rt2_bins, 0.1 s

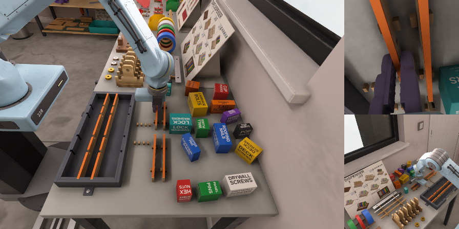R 612 -26 28, 1 0 -100, 100 1 1, 7. Base. Camera 630 -509 510, 5 69 -73, 100 -2 6

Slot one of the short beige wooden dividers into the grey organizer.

0 128 128 128 128 128 128 255 128 128 128
